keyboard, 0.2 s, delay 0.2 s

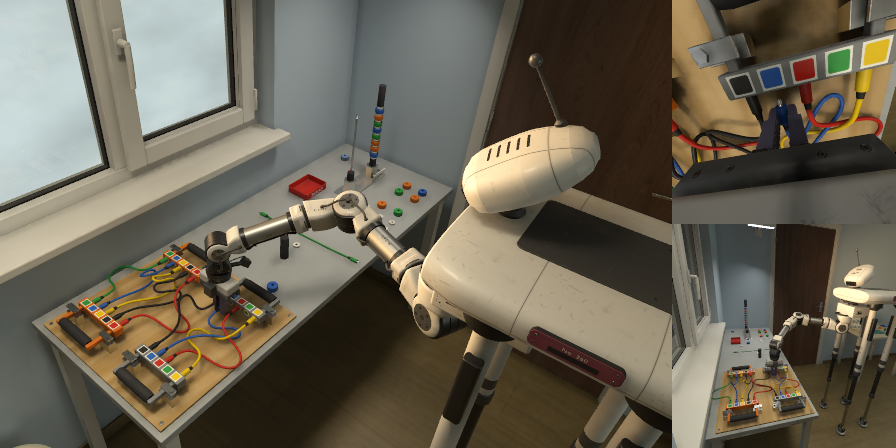R -249 1104 1051, -2 100 -2, 80 0 -61, 12. Base. Camera 1155, 4 60 80, 100 -7 0

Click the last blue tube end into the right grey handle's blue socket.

> d5 f3 w7 i1 x12
